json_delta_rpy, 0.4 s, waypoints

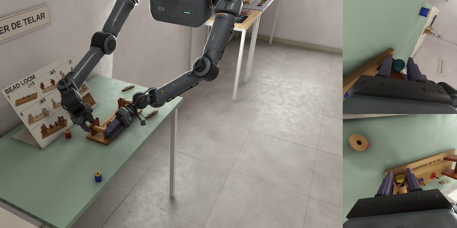R 518 -240 59, -38 -1 -92, -92 0 38, 36. L 515 -122 57, 83 -31 -47, 49 0 87, 40. Base. Camera 1431 608 952, -75 -34 -57, -43 90 1

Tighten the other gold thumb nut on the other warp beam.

{"right": {"position": {"x": -0.4, "y": -1.6, "z": -0.3}, "rotation": {"roll": 0.0, "pitch": -15.0, "yaw": 0.1}}, "left": {"position": {"x": 0.4, "y": -0.6, "z": -0.6}, "rotation": {"roll": 0.4, "pitch": 12.9, "yaw": 0.5}}, "base": {"forward": -0.2, "left": 0.0, "turn_left": 0.0}}
